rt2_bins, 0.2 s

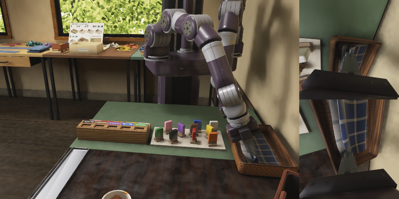R 586 17 50, 20 38 -90, 26 86 43, 2. L 404 82 51, 14 41 -90, 29 85 44, 2. Base. Camera 1214 -479 525, -91 20 -36, 21 98 0

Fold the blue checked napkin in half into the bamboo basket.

0 127 124 125 129 128 128 251 127 125 125 130 126 128 247 128 128 128
